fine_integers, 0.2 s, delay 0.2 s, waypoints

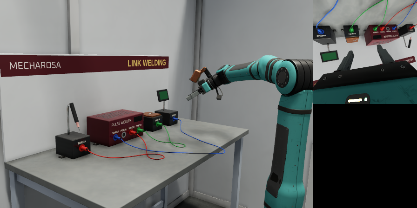R 651 -184 224, 69 43 -57, -53 85 0, 70. Base. Camera -324 1033 452, 70 -69 -17, -70 -71 2
65071,-18384,22423,-6077,21137,3154,6983,0,0,0

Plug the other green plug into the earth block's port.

64654,-18342,22846,-6170,21119,3285,6983,9,0,4
